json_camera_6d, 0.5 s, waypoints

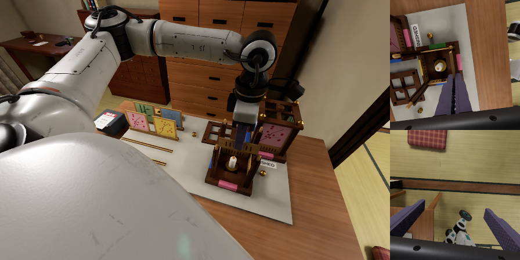R 632 276 -104, 0 71 70, -38 65 -66, 128. L 130 41 477, 5 72 69, -33 67 -67, 3. Base. Head 46 45. Camera 624, 0 -71 -70
{"right": {"position": [0.632, 0.276, -0.104], "rotation": [0.925, 0.267, -0.272, -0.381, 0.650, -0.657], "gripper": 0.128}, "left": {"position": [0.130, 0.041, 0.477], "rotation": [0.944, 0.194, -0.267, -0.326, 0.668, -0.669], "gripper": 0.003}, "base": [0.000, 0.000, 0.000], "head": [0.811, 0.780]}

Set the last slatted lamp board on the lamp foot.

{"right": {"position": [0.633, 0.275, -0.104], "rotation": [0.925, 0.264, -0.273, -0.379, 0.650, -0.658], "gripper": 0.128}, "left": {"position": [0.132, 0.132, 0.565], "rotation": [0.945, 0.236, -0.228, -0.328, 0.665, -0.671], "gripper": 0.000}, "base": [0.000, 0.000, 0.000], "head": [0.808, 0.780]}
